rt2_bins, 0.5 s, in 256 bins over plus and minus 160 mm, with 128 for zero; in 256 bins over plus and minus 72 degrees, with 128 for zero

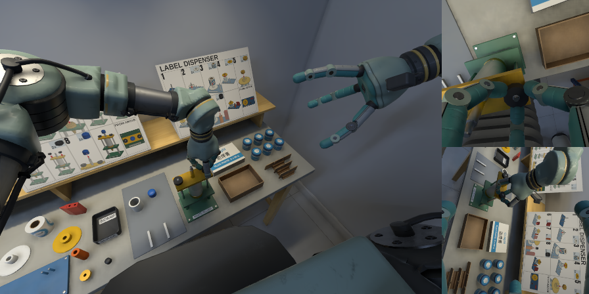R 338 -329 1272, 38 71 -60, 90 -15 40, 142, tips 0 -82 147, 71 41 147, -71 41 147. L 446 -99 1018, 0 0 -100, 38 -92 0, 23, tips 0 20 144, 15 -10 144, -19 -8 145. Base. Camera 100 -30 1499, 64 -23 -74, -34 -94 0

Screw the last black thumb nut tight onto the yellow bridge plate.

0 128 128 128 128 128 128 0 128 128 128 128 128 128 128 128 128 128 128 128 128 128 108 241 128 128 128 130 130 130 129 126 127 128 128 128
